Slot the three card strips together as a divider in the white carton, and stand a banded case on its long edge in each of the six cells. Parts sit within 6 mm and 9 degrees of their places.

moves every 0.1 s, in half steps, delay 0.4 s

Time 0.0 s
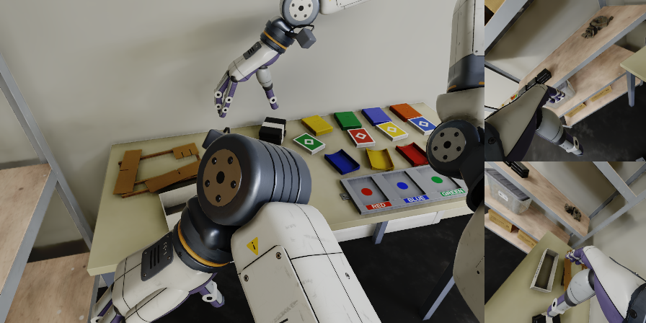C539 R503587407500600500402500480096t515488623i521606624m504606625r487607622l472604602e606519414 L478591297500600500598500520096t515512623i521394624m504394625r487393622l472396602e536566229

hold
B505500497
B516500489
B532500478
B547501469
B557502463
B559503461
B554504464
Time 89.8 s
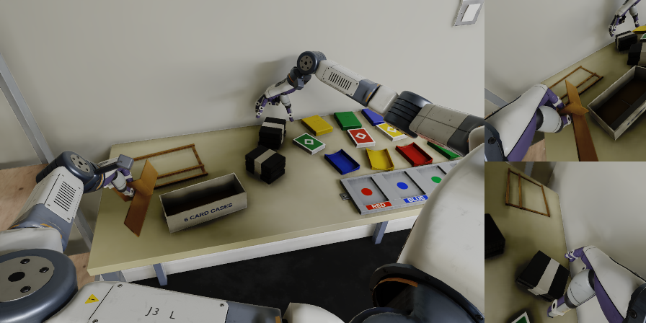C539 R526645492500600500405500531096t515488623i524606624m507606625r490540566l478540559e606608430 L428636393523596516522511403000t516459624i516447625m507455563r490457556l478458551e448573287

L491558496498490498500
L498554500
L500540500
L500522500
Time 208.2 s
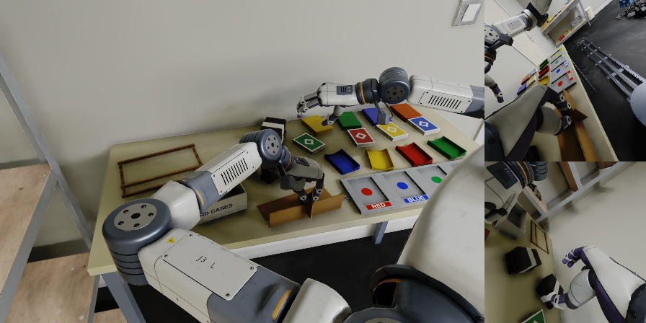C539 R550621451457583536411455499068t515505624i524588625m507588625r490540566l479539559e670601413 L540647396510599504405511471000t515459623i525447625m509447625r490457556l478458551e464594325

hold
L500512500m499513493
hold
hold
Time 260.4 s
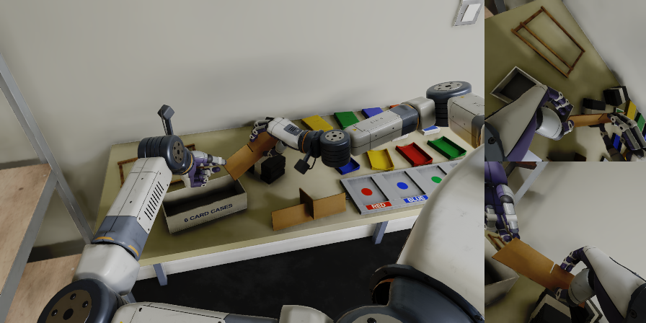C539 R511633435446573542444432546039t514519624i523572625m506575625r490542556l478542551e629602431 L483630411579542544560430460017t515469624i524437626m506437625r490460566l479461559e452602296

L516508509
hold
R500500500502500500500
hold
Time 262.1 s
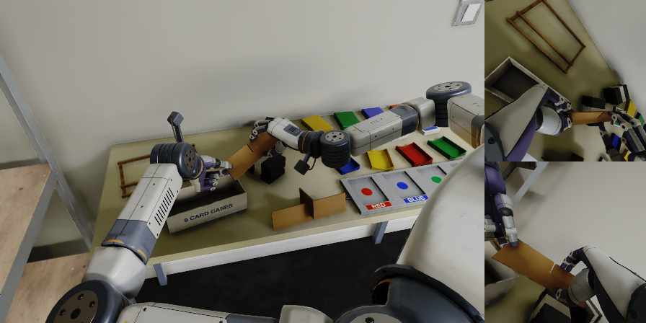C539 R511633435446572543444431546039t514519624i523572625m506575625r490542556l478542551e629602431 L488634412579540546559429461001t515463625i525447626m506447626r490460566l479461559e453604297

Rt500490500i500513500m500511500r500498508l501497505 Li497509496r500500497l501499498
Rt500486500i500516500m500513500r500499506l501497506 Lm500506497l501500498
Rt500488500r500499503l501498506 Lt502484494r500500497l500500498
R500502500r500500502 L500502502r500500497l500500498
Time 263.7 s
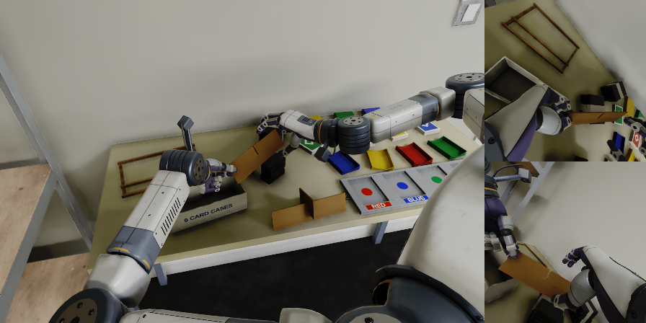C539 R520626428447580528435440547068t515505624i523588625m506588625r490540566l479539560e641594430 L492636411576544548564441452000t515461624i524449625m506448625r490458556l478458552e452607294

R515510489470472486500 L533504486521508518500
R517510487472472486500 L531502486521508518500
R517510485475472485500 L531502486519508518500e503518486
R517510487478472485500 L531500488518508520500e504516491
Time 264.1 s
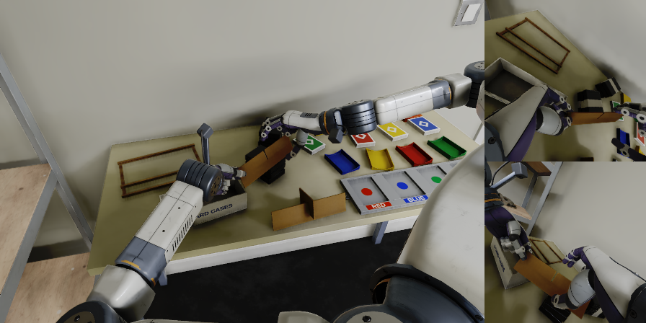C539 R523628425452588503422456545068t515505624i523588625m506588625r490540566l479539560e647586429 L498637408573548549569456442000t515461624i524449625m506447625r490457556l478458551e453609291

R515512487483470484500 L529502489519506518500e506520491
R517512485487468485500 L529500489519506518500
R519514477489464485500 L529502488519506518500
R522514474493462486500 L531502488518508520500
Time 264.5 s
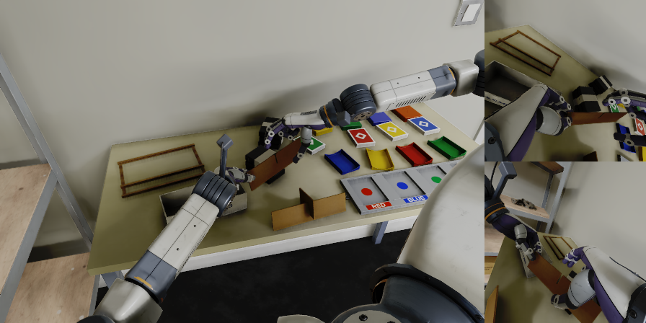C539 R526630422462590479411471536068t515505624i523588625m506588625r490540566l479539560e647577429 L504637405569550552570473433000t515461624i524449625m506447625r490457556l478458551e453613288

R522516472498460487500 L531510488519508518500
R522514472504460489500 L527526489515506515500
R522516472508460489500 L518542491510504510500
R522516474510460490500 L509550494
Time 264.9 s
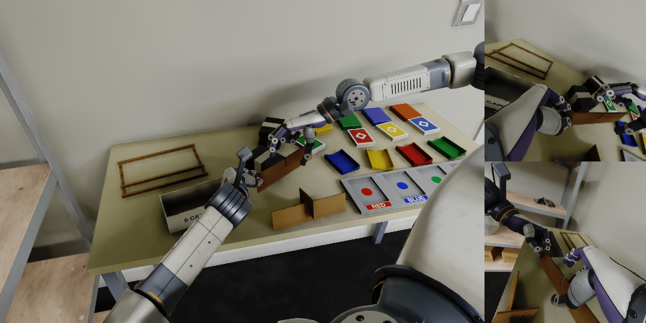C539 R530632418476591465403482518068t515505624i523588625m506588625r490540566l479539560e645578430 L509638403565552555569490428000t515461624i524449625m506447625r490457556l478458551e455618286

R520522473510462490500 L505548497
R518534471510468492500 L503546496
R514546470507478495500 L503540496e512518492
R511546478503488496500 L501532496e507510493
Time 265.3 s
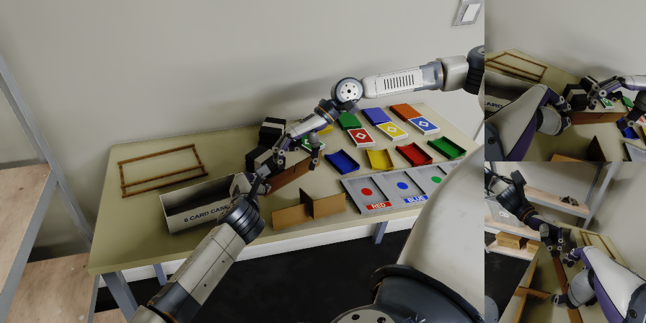C539 R535635413493593464401489492068t515505624i523588625m506588625r490540566l479539560e642580431 L513643402562553558566503425000t515461624i524449625m506447625r490457556l478458551e459625283

R505534487 L502520498
R501520494 L500512500
hold
hold
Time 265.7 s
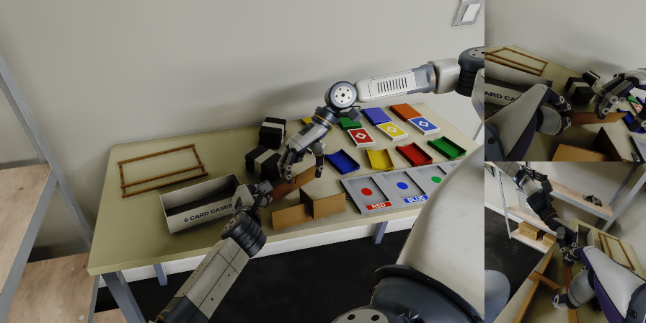C539 R539642408504595469404495473068t515505624i523588625m506588625r490540566l479539560e639582432 L514651401562553558566504425000t515461624i524449625m506447625r490457556l478458551e461629282

hold
R500500500t500509500i500492500m500492500
R500504500t500512500i500488500m500488500
R500506500t500512500i500488500m500488500
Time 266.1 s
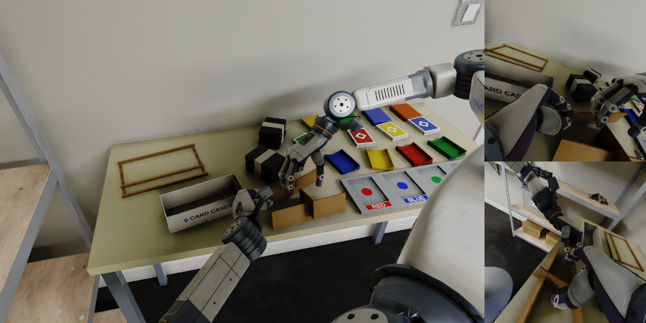C539 R539645406504595469404495472068t515505624i523588625m506588625r490540566l479539560e639583432 L514653401562553558566504425000t515461624i524449625m506447625r490457556l478458551e462630281

R500508498t500510500i500488500m500488500
R500508498t500510500i500488500m500488500
R501508496t500509500i500488500m500488500
R500506498t500510500i500495500m500494500
R498506498502500500500t500509500i500495500m500495500 Lt503483494m500505498l500500499
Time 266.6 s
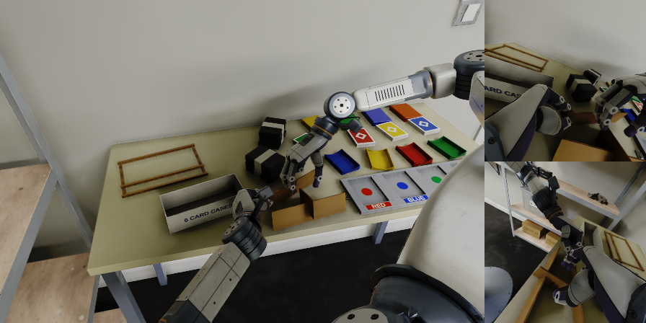C539 R539646406504595469404495472044t515517624i523576625m506576625r490540566l479539560e639584432 L514653401562553558566504425000t515461624i524449625m506447625r490457556l478458551e461630281

R498508498t500504500i500496500
R500508498t500499500i500499500m500499500
R500508498t500504499i500497499m500496499r500500499l500500499
R500506498t500501500i500499500m500499500r500501500l501500500 Li497509497m499507497
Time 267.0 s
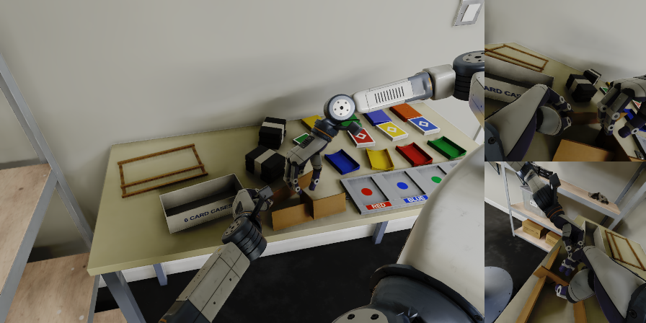C539 R539647406504595469404495472021t515528625i523564625m506564626r490540566l479539560e638584432 L514653401562553558566504425000t515461624i524449625m506447625r490457556l478458551e461630281

R500506498t500505499i500497499m500498499
R500506498t499500500i500500501m500501500r500500501
R500508498i500501500
Rt500499500
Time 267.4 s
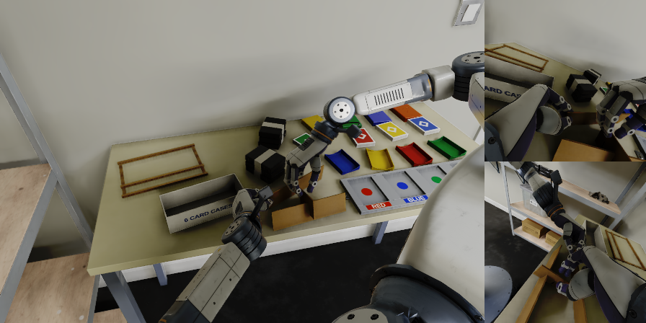C539 R539649405504595470404495472013t515532624i523561625m506560625r490540566l478539559e638584432 L514653401562553558566504425000t515460624i524448626m507447625r490457556l478458551e461630281

hold
hold
hold
R500502498500500502500t500504500i500496500m500496500
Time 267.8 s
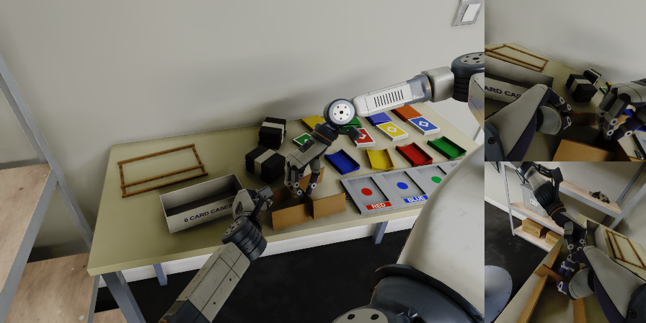C539 R539650405504595470404495472012t515533624i523561625m506560625r490540566l479539560e638585432 L514653401562553558566504425000t515461624i524448626m507447625r490457556l478458551e461630281

hold
Ri500496500m500495500
Rt500503500i500495500m500495500
Rt500503500m500495500
Rt500503500i500495500m500495500
Rt500499500i500499500m500499500
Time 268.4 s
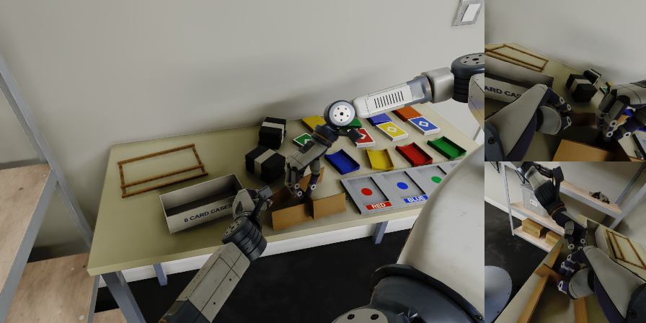C539 R539651405503595469404494472006t515536624i523558625m506557625r490540566l479539560e638585432 L514653401562553558566504425000t515461624i524448626m507447625r490457556l478458551e461630281

Rt501509497i499496498m499496497r500500498l500500499
Rt502519492i498492496m499492495r500500497l500500497
Rt503525489i497490495m499490494
Rt503523490r500500497l501500497
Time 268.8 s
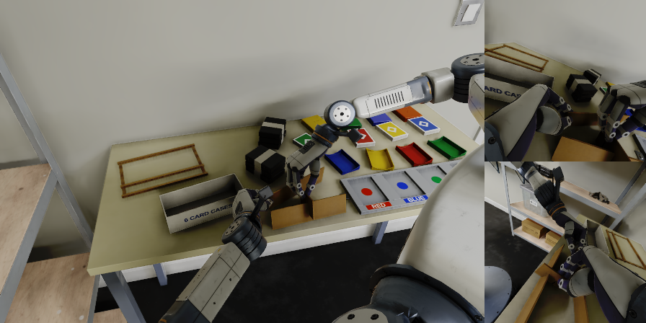C539 R539651405503595469404494472001t515538624i524554626m507553626r490540566l479539560e638585432 L514653401562553558566504425000t515461624i524448626m507447625r490457556l478458551e461630281

Ri498489495m499489494r500500497l501501497
hold
Rr500500497l500500498
Rl500500498
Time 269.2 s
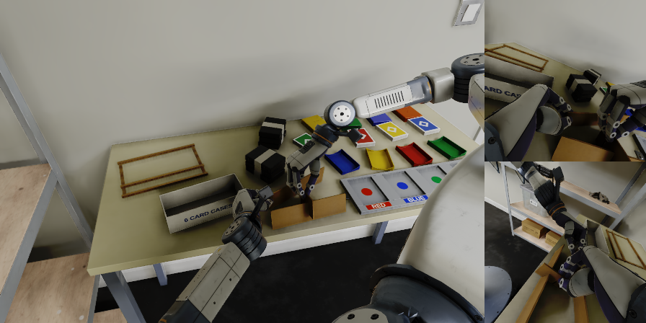C539 R539651405503595469404494472000t515540623i523553625m506552625r490540564l479539557e638585432 L514653401562553558566504425000t515461624i524448626m507447625r490457556l478458551e461630281

Rt502522490r500501497l500500498
R500490498
R500478498
R500460498r500501498l500501499
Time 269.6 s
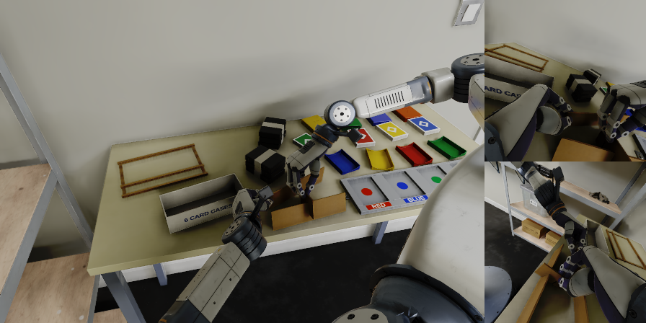C539 R539651405503595469404494472000t515540623i524553625m506552625r490540560l479540554e638585432 L514653401562553558566504425000t515461624i524448626m507447625r490457556l478458551e461630281

R502450498502498500500e506476499 L500500498498498498500
R501448504505492503500e507474497 L500502498
R497450514509486506500r499501499l500501499
R496458520511484506500
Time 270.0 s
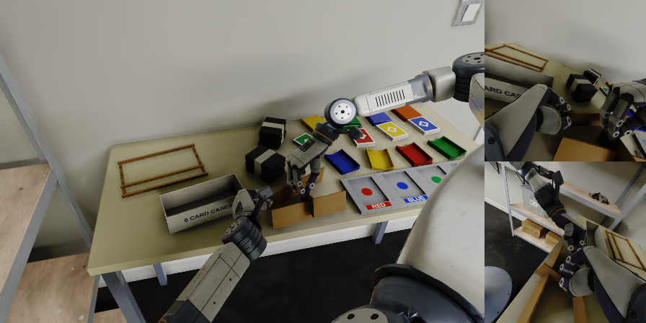C539 R539647405503595469404494472000t515540623i524553625m506552625r490541558l479540552e639584432 L514653401562553558566504425000t515461624i524448626m507447625r490457556l478458551e461630281

R494460521513482507500 L500500500
R496472520513482507500 L500502500498498500500
R494478517513482509500
R495488515511486508500 L502502500
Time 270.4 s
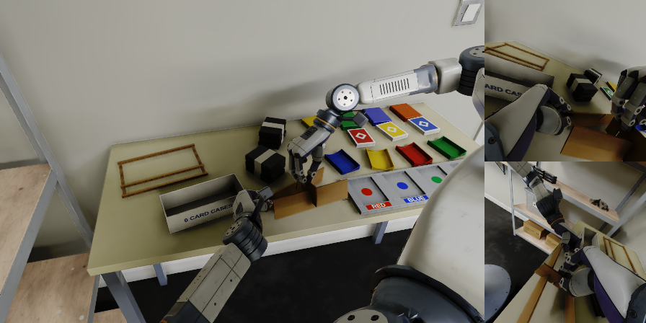C539 R539638407503597474407493465000t515540623i524553625m506552625r490542556l478541551e640580431 L514653400562552558567502426000t515461624i524448626m507447625r490457556l478458551e462630281

R495496513509488506500 L502502500500500498500
R496502511509488504500 L500504500
R496504509509488504500 L500502498498500498500
R494504509509488506500 L498502498
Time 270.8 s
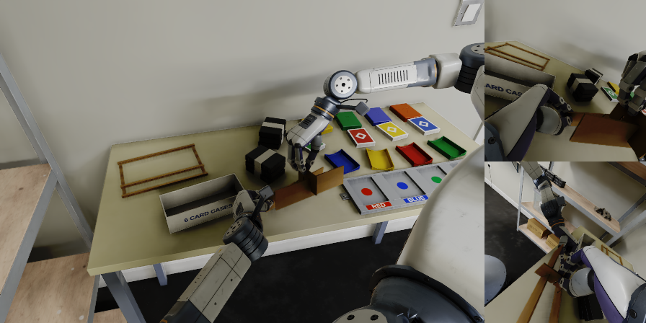C539 R538633410500598483412492454000t515540623i524553625m506552625r490542556l478542551e639579432 L514654400562553558568502426000t515461624i524448626m507447625r490457556l478458551e462630281

R496506509509488506500 L500500498498498500500
R496506509509488506500 L500502500
R496506509509488506500 L502502500
R494504507507490506500
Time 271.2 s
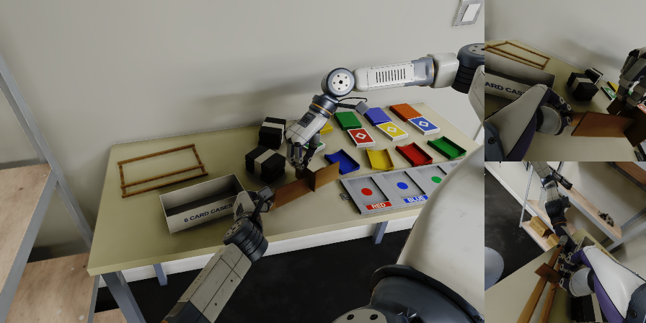C539 R537634413498599489416492447000t515540623i524553625m506552625r490542556l478542551e638580432 L514654400563552558568500426000t515461624i524448626m507447625r490457556l478458551e462630281

R496504507505492503500 L500500500500500498500
L500500500i498508496m499507496
R500502502502498500500
hold
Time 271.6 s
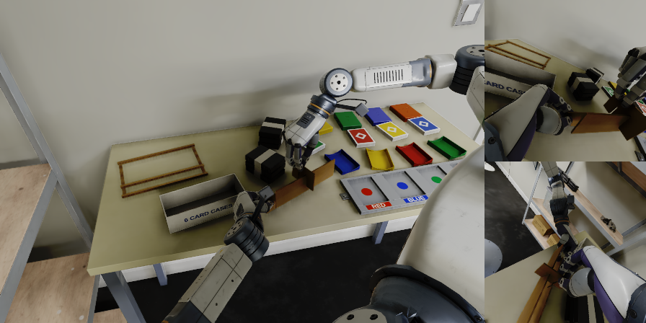C539 R536635415495600494420492440000t515540623i524553625m506552625r490542556l478542551e637581432 L515655400562553558568500427000t515461624i524448626m507447625r490457556l478458551e462631281

R500500500
hold
hold
R500504500 L500502500500500502500
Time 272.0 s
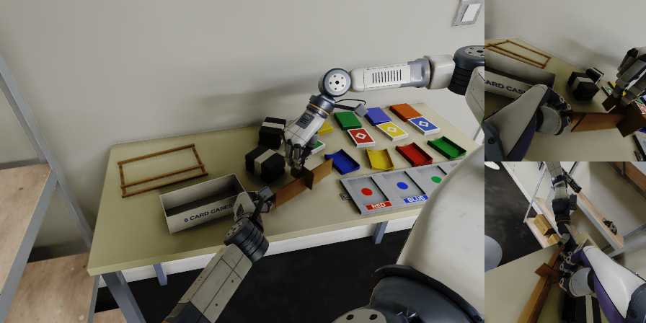C539 R536635415494600495422493438000t515540623i524553625m506552625r490542556l478542551e636581432 L515655400563552558568499427000t515461624i524448625m506447625r490457556l478458551e462631281

R498506500500498500500
R498510500502498502500 L502504498501500504500
R498508500502496502500
R500510500 L502504498502498502500
L500502500502498502500
R498504500 L500502500
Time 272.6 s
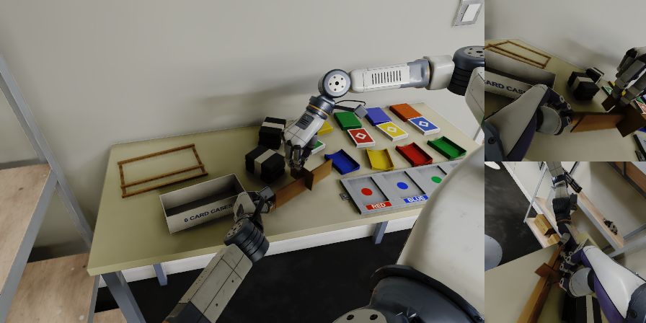C539 R535636415494600496422493438000t515540623i524553625m506552625r490542556l478542551e636581432 L515655400562553558568500427000t515461624i524448625m506447625r490457556l478458551e462631281

hold
hold
hold
R500502502e498490500
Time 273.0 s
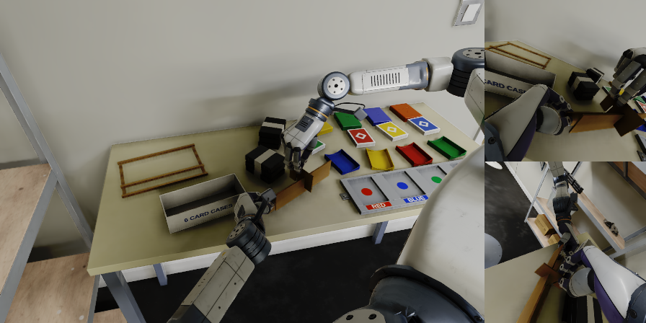C539 R535637415493600496423492437000t515540623i524553625m506552625r490542556l478542551e636582432 L515655400560553559569503428000t515460624i524448625m506447625r490457556l478458551e463632281

R500504502e500492500
R500506502e496498501
R500506500 Li498508498m499506497
R500508500
R500510500
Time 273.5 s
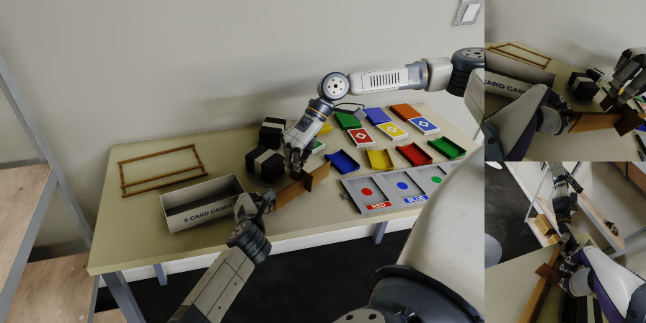C539 R535638415493600496423492437000t515540623i524553625m506552625r490542556l478542551e635581433 L515655400560553559569502428000t515460624i524448625m506447625r490457556l478458551e463632281

R500510500
R500510502
R500510500
R500508500
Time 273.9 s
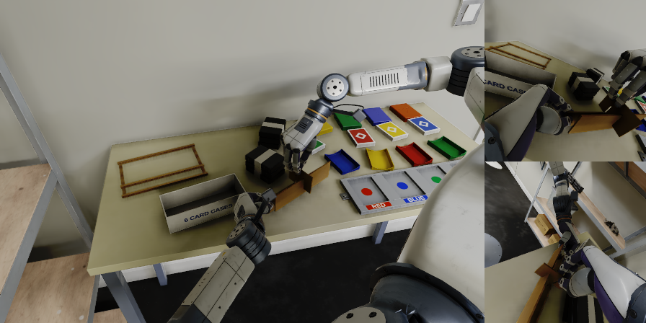C539 R535639415493600496423492437000t515540623i524553625m506552625r490542556l478542551e635582433 L515655400560553559569502428000t516460624i525448626m506447625r490457556l478458551e463632281

R500506500
hold
hold
Lt501484493i497508496
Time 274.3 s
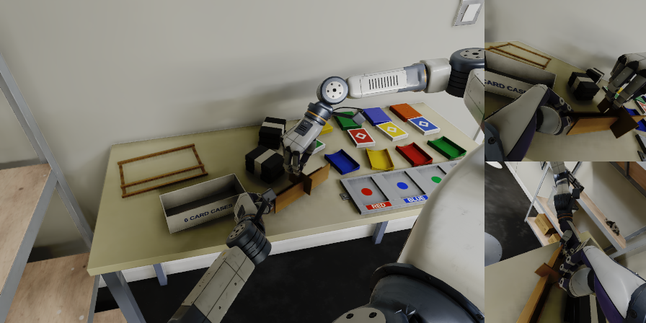C539 R535641415493600496423492437000t515540623i524553625m506552625r490542556l478542551e635582433 L515655400560553559569502428000t516460624i525448626m506447625r490457556l478458551e463632281

hold
R500502500500500498500
R500508500
R500512500
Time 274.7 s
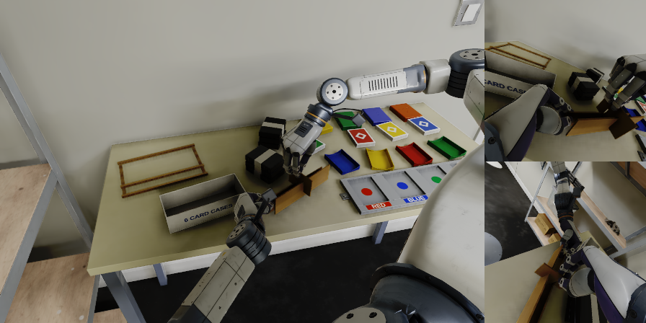C539 R535641415493600496423492437000t515540623i524553625m506552625r490542556l478542551e635583433 L515655400560553559569502428000t515460624i524448626m506447625r490457556l478458551e463632281

R500516500498498498500
R498514500
R498514500
R498512500
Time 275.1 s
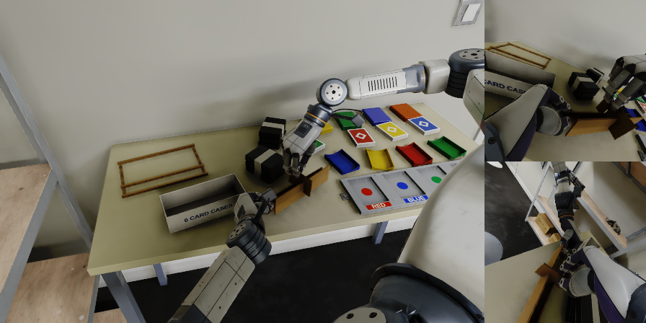C539 R535642415494600496423493437000t515540623i524553625m506552625r490542556l478542551e635583433 L515655400560553559569502428000t515460623i524447626m506447625r490457556l478458551e463632281

R500512500
hold
R500504500
hold
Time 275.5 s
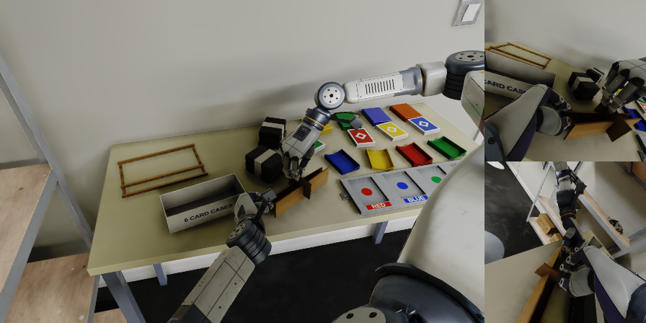C539 R535645415495600496423493436000t515540623i524553625m506552625r490542556l478542551e634584433 L515655400560553559569502428000t515460623i524447626m506447625r490457556l478458551e463632281

hold
R502502500
R502504500502502502500
R502506500
R500506498
R500506498502500502500
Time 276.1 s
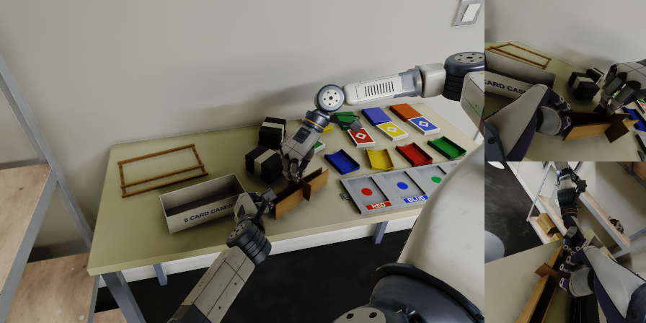C539 R535646415495600496423493436000t515540623i524553625m506552625r490542556l478542551e634585433 L515655400560553559569502428000t515460623i524447626m506447625r490457556l478458551e463632281

R500506498 Lt501485494i498509497
R502504498502502502500
R502504498
hold
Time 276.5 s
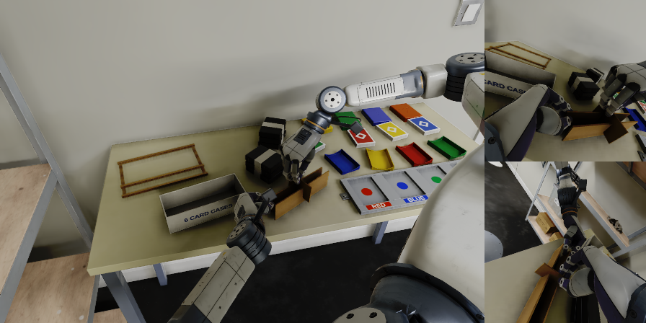C539 R535647415494600496423493437000t515540623i524553625m506552625r490542556l478542551e635585433 L515655400560553559569502428000t515460623i524447626m506447625r490457556l478458551e463632281

hold
hold
Rt501512496i498494498m499495498
Rt500499500i500499500m500499500
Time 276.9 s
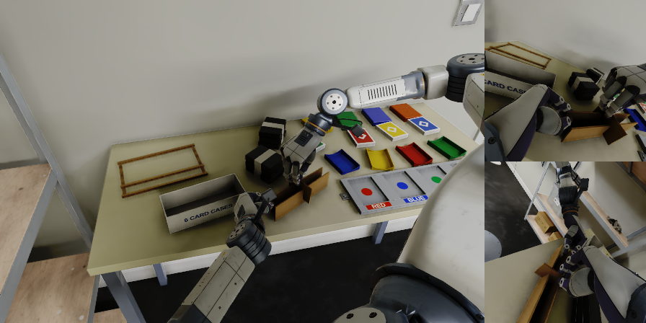C539 R536648415492600497423492437000t515540623i524553625m506552625r490542556l478542551e635585432 L515655400560553559569502428000t515460623i524447626m506447625r490457556l478458551e463632281

Rt500498500i500502500m500502500
Rt500497500i500503500m500503500
hold
Ri500502500m500502500
hold
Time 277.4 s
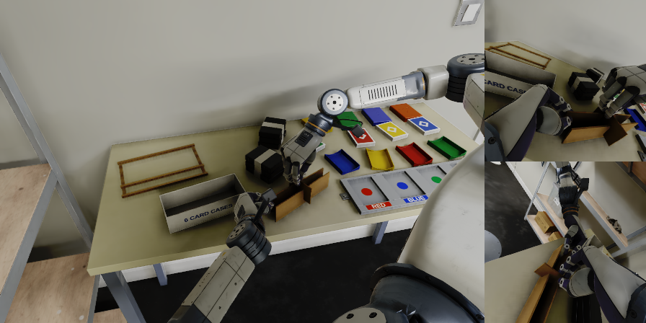C539 R536648415493600497423492437000t515538624i524553625m506553625r490542556l478542551e635585432 L515655400560553559569502428000t515460623i524448626m506447625r490457556l478458551e463632281

hold
hold
hold
R500492502
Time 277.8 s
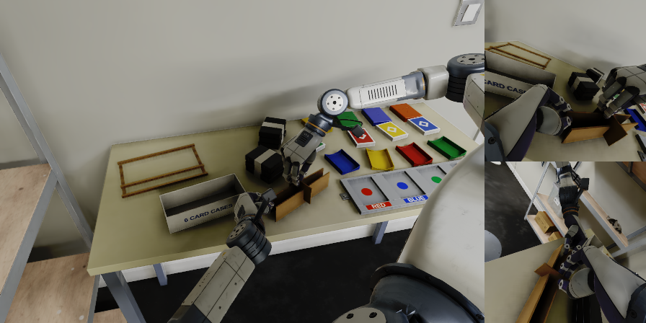C539 R536648415493600497423493437004t515537624i524556625m506556625r490542556l478542551e635585432 L515655400560553559569502428000t515460623i524448626m506447625r490457556l478458551e463632281

R500486500
R503480496i500501500m500502500r500499502l500499502
R508482489r500499504l500499503
R514484482498502498500t500499500i500502500m500502500l501497504
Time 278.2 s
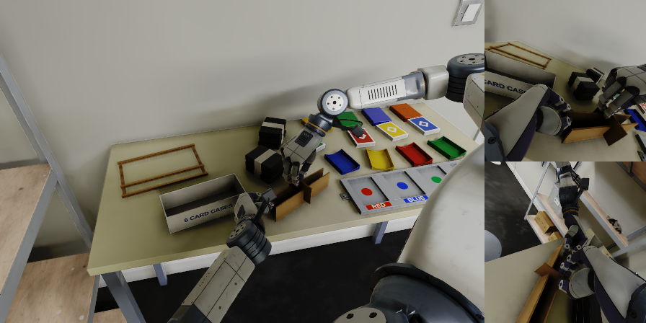C539 R536648415493600497423493437005t515537624i524557625m506556625r490542556l478542551e635585432 L515655400560553559569502428000t515460623i524448626m506447625r490457556l478458551e463632281

R517490477498504498500r500499506l501499505
R517494477498504498500t500499501e515488497
R514496480r500500504l500500503
R511498488498502498500r500500502
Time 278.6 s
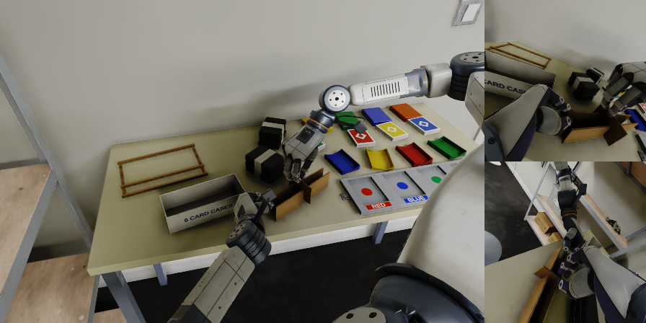C539 R537644413493600497422493438007t515536624i524558625m506558625r490541559l478540554e637584432 L515655400560553559569502428000t515460623i524448626m506447625r490457556l478458551e463632281

Rr500500502l500500502 Lt500486494
hold
Rl501500501
hold
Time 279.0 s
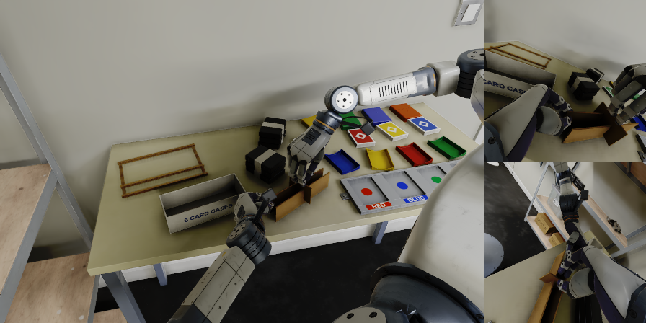C539 R540643409494600496421493439008t515535625i524559625m506559625r490540564l478539558e640582431 L515655400560553559569502428000t515460623i524448626m506447625r490457556l478458551e463632281

Rt500506500i500496501m500495500
hold
Rt500506500i500495500m500495500
Ri499495500
Rt501509497i499495498m500496498r500500499l500500499
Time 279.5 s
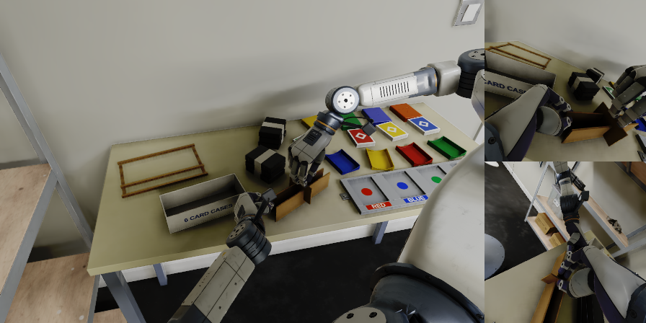C539 R540643409495600496421493439007t515536625i524558625m506558625r490540566l479539559e640582431 L515655400560553559569502428000t514460623i524448626m506447625r490457556l478458551e463632281

Rt502520492i497490496m499491496r500500497l500500498
Rt504530485i496486493m499486492l501500497
Rt503521490i497489495m499490495r500500497l501501497
Rt502511495i499493497m501495497r500500497
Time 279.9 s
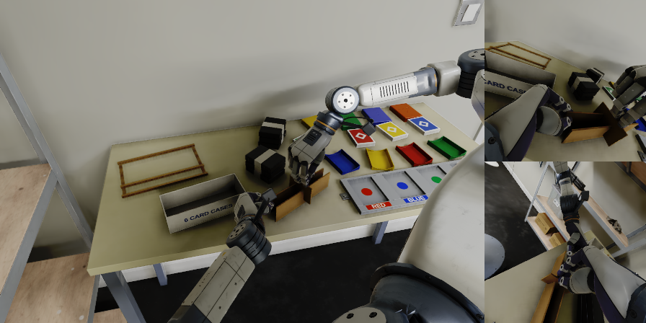C539 R540643409495600496421493439000t515542624i524552626m506553625r490540566l479539559e640582431 L515655400560553559569502428000t514460623i524448626m506447625r490457556l478458551e463632281

Rt501501499i502498499m502501500r500500497l500500498
Rt500499500i501499500m501502501r500500497l500500498
Rr500501497l500500498
R500500502500498500500r500501499l500501499
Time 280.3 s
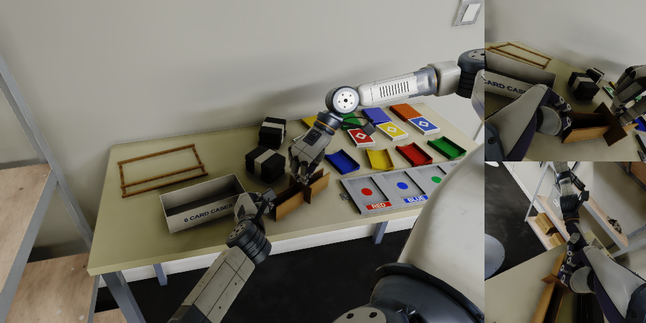C539 R540643409495600496421493439000t515547623i523552625m505550624r490540562l479540556e640582431 L515655400560553559569502428000t514460623i524448626m506447625r490457556l478458551e463632281

Rr500501500
R500500502498496500500r500501501l500500501
hold
R500502500496496499500r500500501
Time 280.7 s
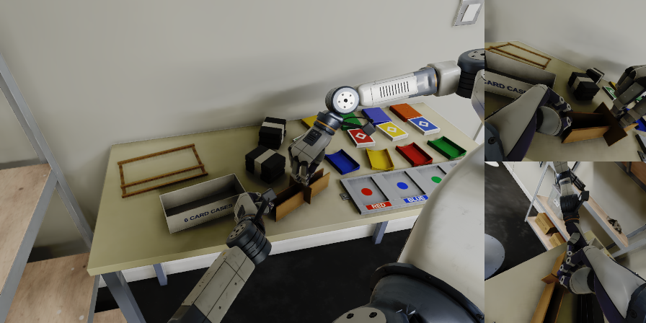C539 R540643409495600496421493439000t515545623i524553626m506552625r490541559l478540553e640582431 L515655400560553559569502428000t514460623i524448626m506447625r490457556l478458551e463632281

hold
R500502502498496502500
R500500502498496502500i499498499
R502500502498496500500
